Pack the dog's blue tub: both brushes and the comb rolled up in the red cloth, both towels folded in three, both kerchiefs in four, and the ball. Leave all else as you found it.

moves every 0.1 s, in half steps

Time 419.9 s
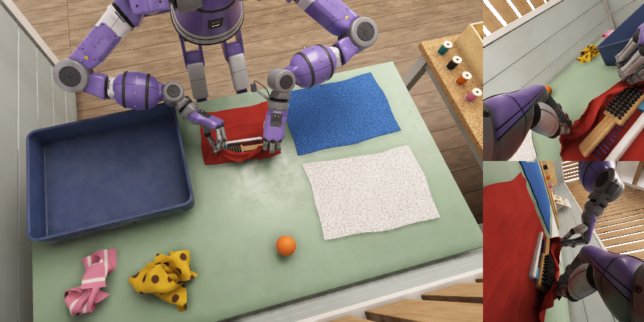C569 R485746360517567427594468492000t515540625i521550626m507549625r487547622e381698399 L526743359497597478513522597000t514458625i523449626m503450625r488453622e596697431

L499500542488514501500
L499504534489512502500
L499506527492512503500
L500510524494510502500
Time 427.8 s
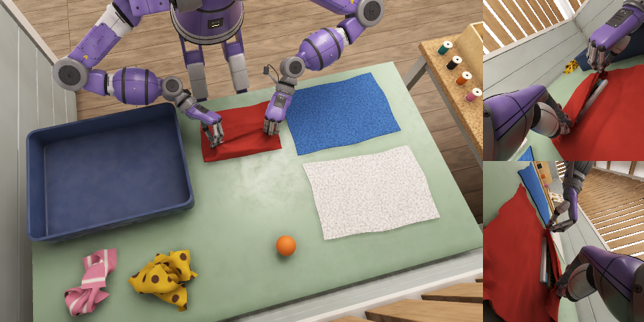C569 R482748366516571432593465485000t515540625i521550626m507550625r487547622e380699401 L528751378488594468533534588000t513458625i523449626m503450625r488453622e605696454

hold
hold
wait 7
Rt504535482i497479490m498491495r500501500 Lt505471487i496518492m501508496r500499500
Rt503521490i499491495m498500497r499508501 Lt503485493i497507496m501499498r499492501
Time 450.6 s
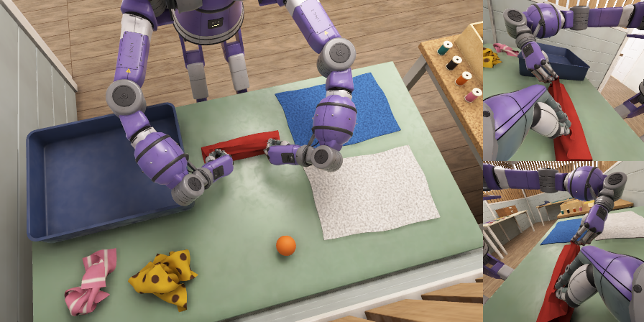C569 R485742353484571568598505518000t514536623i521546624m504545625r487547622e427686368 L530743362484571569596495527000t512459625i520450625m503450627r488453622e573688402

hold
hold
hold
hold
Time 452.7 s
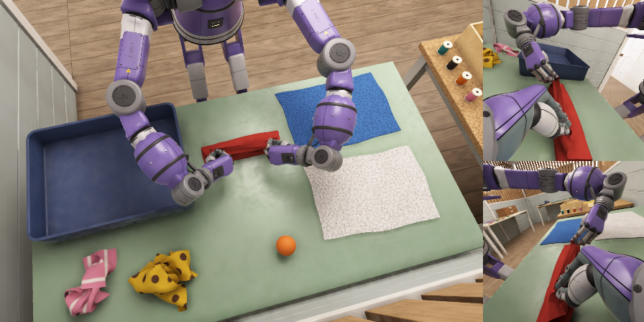C569 R485742353484571568598505518000t514536623i521546624m504545625r487547622e427686368 L530743362484571569596495527000t512459625i520450625m503450627r488453622e573688402

hold
hold
hold
hold
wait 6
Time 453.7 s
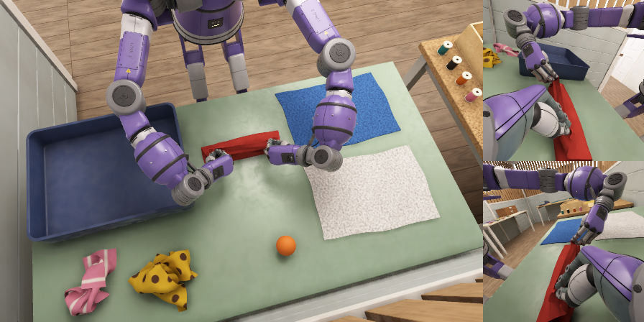C569 R485742353484571568598505518000t514536623i521546624m504545625r487547622e427686368 L530743362484571569596495527000t512459625i520450625m503450627r488453622e573688402

hold
hold
hold
hold
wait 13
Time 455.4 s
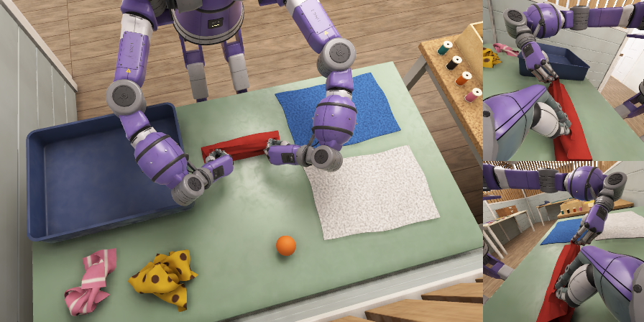C569 R485742353484571568598505518000t514536623i521546624m504545625r487547622e427686368 L530743362484571569596495527000t512458625i520450625m503450627r488453622e573688402

hold
hold
hold
hold
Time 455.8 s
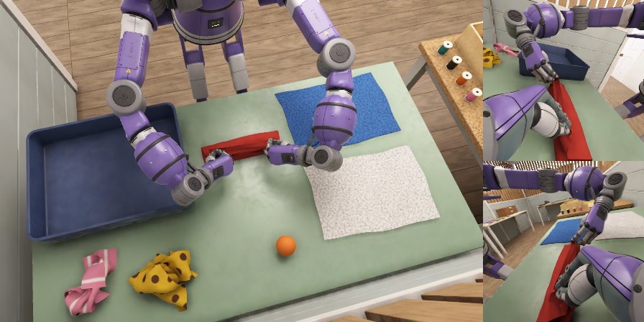C569 R485742353484571568598505518000t514536623i521546624m504545625r487547622e427686368 L530743362484571569596495527000t512458625i520450625m502450627r488453622e573688402

hold
hold
hold
hold
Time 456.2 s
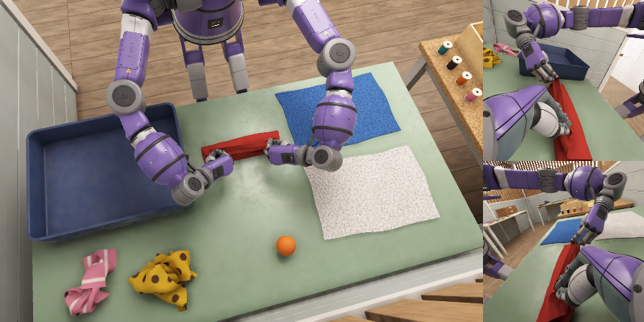C569 R485742353484571568598505518000t514536623i521546624m504545625r487547622e427686368 L530743362484571569596495527000t512458625i520450625m503450627r488453622e573688402

hold
hold
hold
hold
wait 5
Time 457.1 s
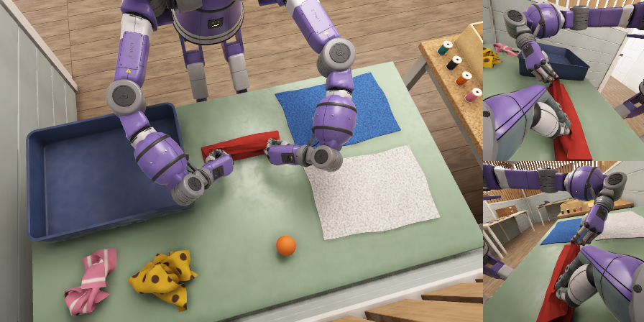C569 R485742353484571568598505518000t514536623i521546624m504545625r487547622e427686368 L530743362484571569596495527000t512458625i520450625m502450627r488453622e573688402

hold
hold
hold
hold
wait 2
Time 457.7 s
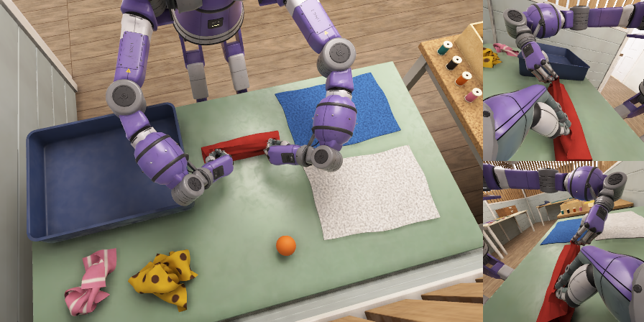C569 R485742353484571568598505518000t514536623i521546624m504545625r487547622e427686368 L530743362484571569596495527000t512458625i520450625m502450627r488453622e573688402

hold
hold
hold
hold
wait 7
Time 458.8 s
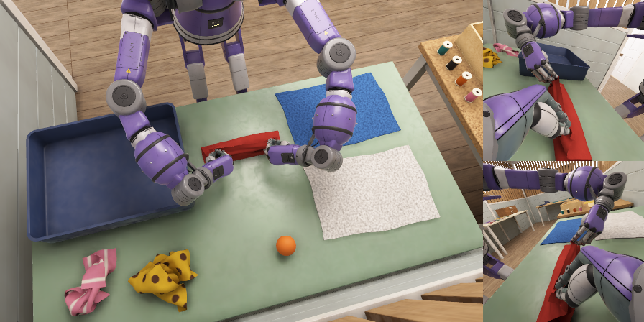C569 R485742353484571568598505518000t514536623i521546624m504545625r487547622e427686368 L530743362484571569596495527000t512458625i520450625m502450627r488453622e573688402

hold
hold
hold
hold
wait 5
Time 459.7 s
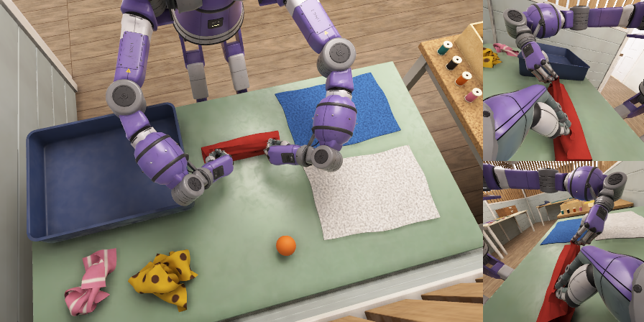C569 R485742353484571568598505518000t514536623i521546624m504545625r487547622e427686368 L530743362484571569596495527000t512458625i520450625m502450627r488453622e573688402

hold
hold
hold
hold
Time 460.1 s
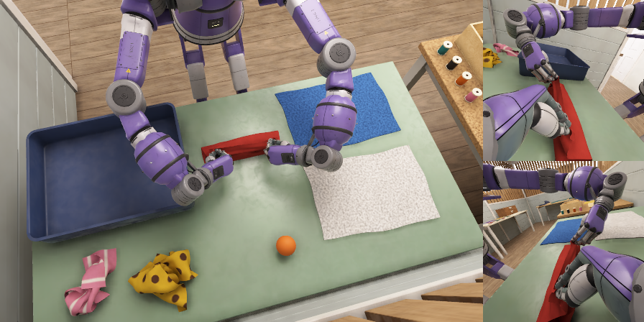C569 R485742353484571568598505518000t514536623i521546624m504545625r487547622e427686368 L530743362484571569596495527000t512458625i520450625m502450627r488453622e573688402

hold
hold
hold
hold
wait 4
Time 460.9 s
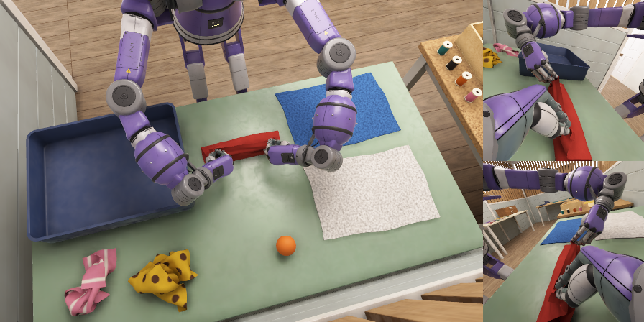C569 R485742353484571568598505518000t514536623i521546624m504545625r487547622e427686368 L530743362484571569596495527000t512458625i520450625m502450627r488453622e573688402

R500502493497500499500 L501502494494500499500
R501504487492500498500 L502504489492500498500
R503504486489500498500 L503504486491500497500
R503506486489500498500e501490497 L503506486489500498500
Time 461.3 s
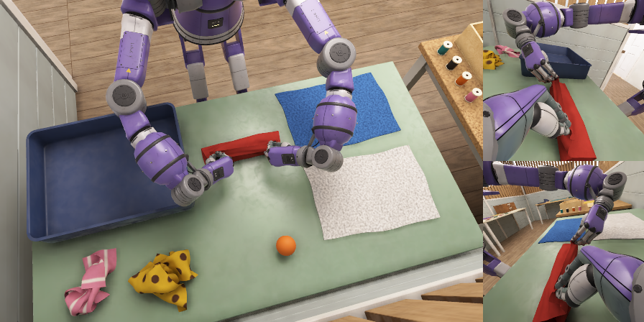C569 R485743350485575565598505518000t514536623i521546624m504545625r487547622e428686368 L531744360485574565596495528000t512458625i520450625m502450627r488453622e572687401

R503506486489500498500 L503508486489500498500
R503506486489500498500 L504508488491500497500
R502508489491500497500 L503508486491500497500
R502510489491500497500 L502510489489500498500
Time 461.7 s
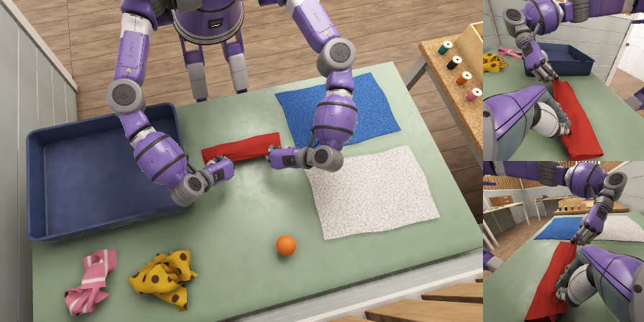C569 R486744347486579559598504518000t514536623i521546624m504545625r487547622e428685368 L531745357486579559596495528000t512458625i520450625m502450627r488453622e572687401

R502510489491500497500 L502512489490500500500
R502510492492500498500 L503512491492498498500
R502512492492500498500 L502512492491500497500
R502512492492500498500 L503510491492500498500
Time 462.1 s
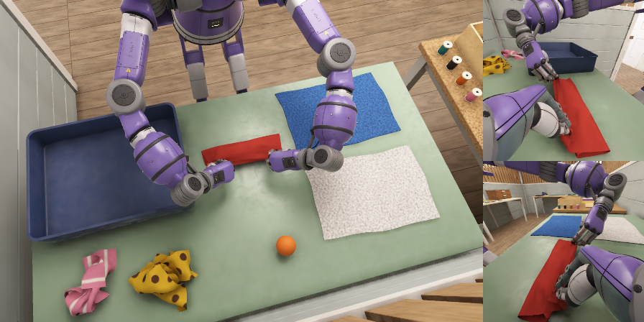C569 R486747345487583554598504517000t514536623i521546624m504545625r487547622e427685368 L532748354487584553596496529000t512458625i520450625m502450627r488453622e573688402

R501506494494500499500 L501506494494500499500
hold
hold
hold
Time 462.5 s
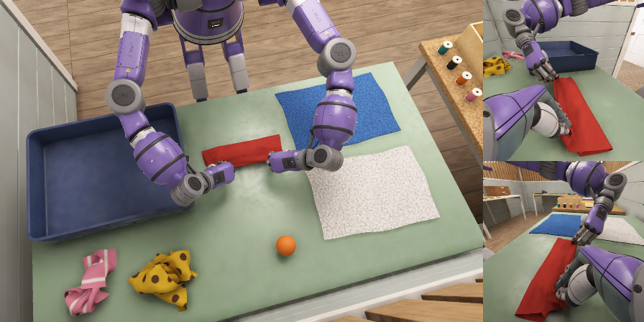C569 R486748344488585551598504517000t514536623i521546624m504545625r487547622e427686368 L532749354488585551596496529000t512458625i520450625m502450627r488453622e573688402

hold
hold
hold
hold
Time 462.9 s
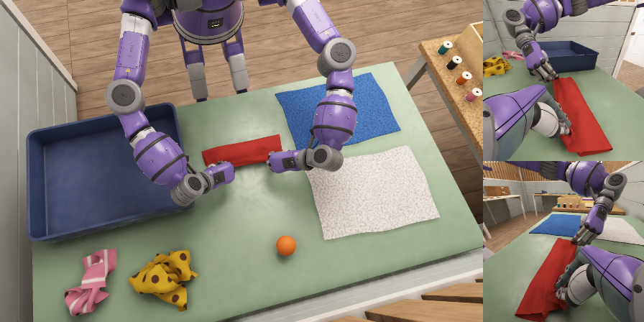C569 R486748344488585552598504517000t514536623i521546624m504545625r487547622e427685368 L532749354488585551596496529000t512458625i520450625m502450627r488453622e573688402

hold
hold
hold
hold
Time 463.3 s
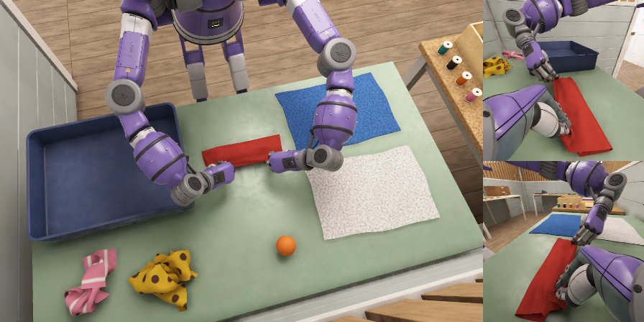C569 R486748344488585552598504517000t514536623i521546624m504545625r487547622e427685368 L532749354488585551596496529000t512458625i520450625m502450627r488453622e573688402

hold
hold
hold
hold
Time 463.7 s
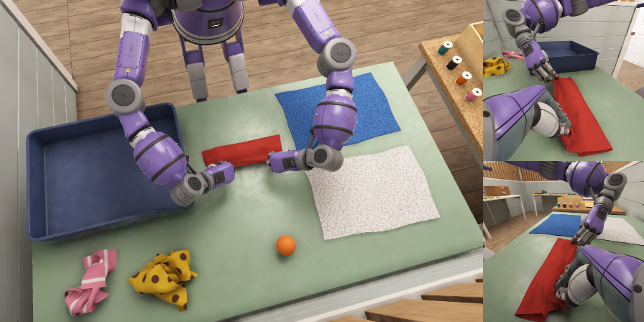C569 R486748344488585552598504517000t514536623i521546624m504545625r487547622e427685368 L532749354488585551596496529000t512458625i520450625m502450627r488453622e573688402

hold
hold
hold
hold
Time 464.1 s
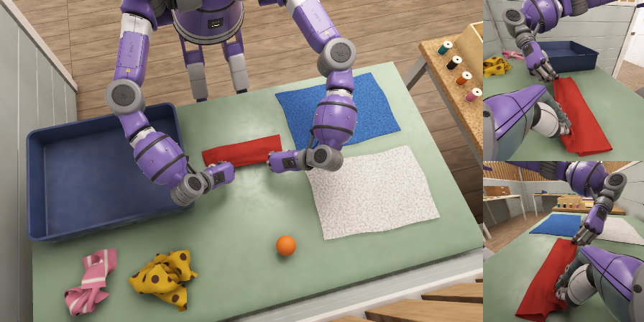C569 R486748344488585552598504517000t514536623i521546624m504545625r487547622e427685368 L532749354488585551596496529000t512458625i520450625m502450627r488453622e573688402

hold
hold
hold
hold
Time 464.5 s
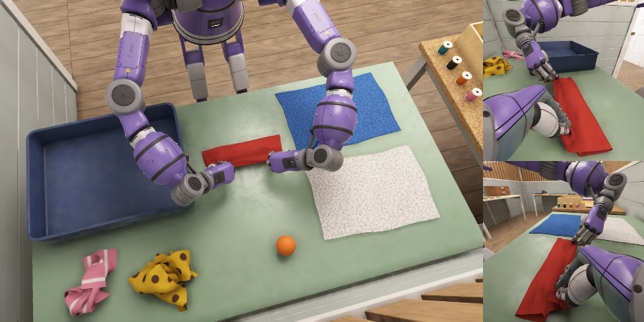C569 R486748344488585552598504517000t514536623i521546624m504545625r487547622e427686368 L532749354488585551596496529000t512458625i520450625m502450627r488453622e573688402

hold
hold
hold
hold
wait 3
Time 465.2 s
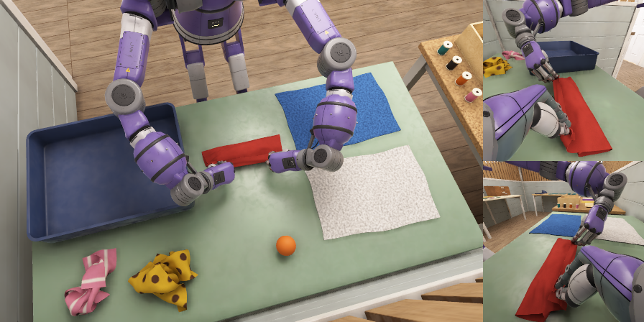C569 R486748344488585552598504517000t514536623i521546624m504545625r487547622e427685368 L532749354488585551596496529000t512458625i520450625m502450627r488453622e573688402

hold
hold
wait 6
Rt504527488i498486493m501494496r500501500 Lt506470486i499516493m502511494r499499500
Rt502512495i499500499m500507500r500509501 Lt504487494i500502498m501498497r499491501
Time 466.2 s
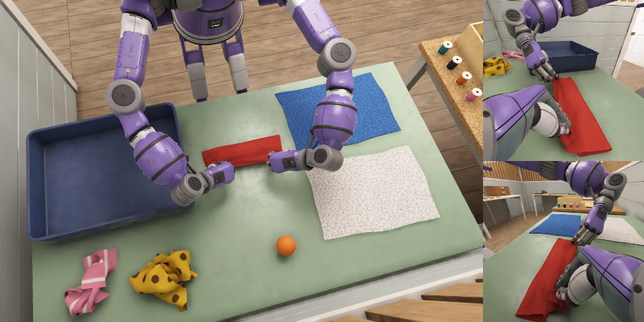C569 R486748344488585552598504517000t514536623i521547624m505546625r487548622e427685368 L532749354488585551596496529000t512458625i520450625m501450627r487452622e573688402

Rt501491500i500523503m499520501r499521502 L502502499t503513500i501483502m502481500r499480501
Rt501480501i500531502m499529501r500529501 Lt503527500i501472501m502478499r500475500
Rt500476502i500525500r501520499 L500500500t502531501i500477500m502478499r501479499
Rt500486501m500514500r501511498 Lt500517500i500487498m501488499
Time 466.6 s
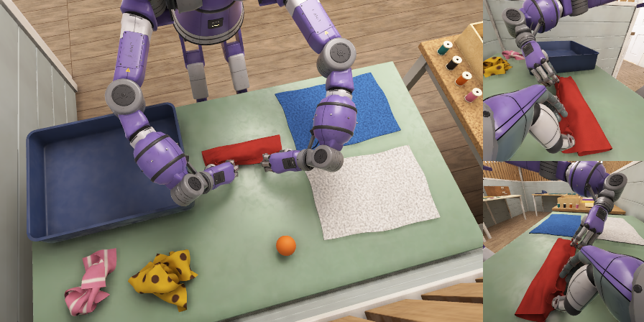C569 R486748344488585552598504517043t515518624i521576626m504575626r487576623e427685368 L532749354488585551596496529042t515482624i521425626m504425625r487425622e573688402

Li500496499
hold
Lr500499500
hold
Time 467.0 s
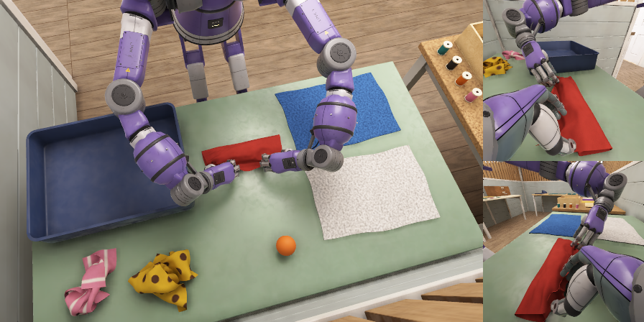C569 R486748344488585552598504517048t515515624i521578625m504578626r487578622e427685368 L532749354488585551596496529047t515485624i521422625m504422625r488422622e573688402

Rt500501500
hold
R499500498
L502500499
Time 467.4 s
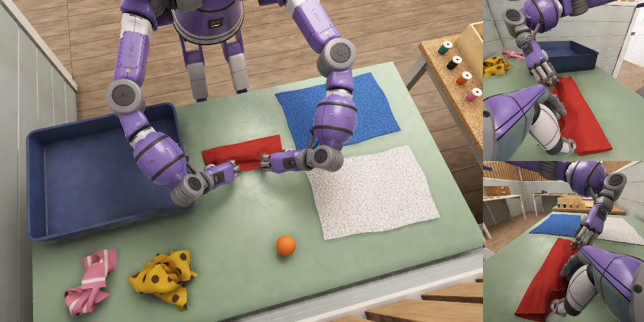C569 R486748344488585552598504517047t515516624i521578625m504578626r487578622e427685368 L532749354488585551596496529047t515485624i521422625m504422625r488422622e573688402

R499502496497500499500 L502500496
R502502492493500497500 L503500493494500499500
R501500487489500498500 L505500489489500498500e509488503
R501500487486500497500 L507500488486500497500
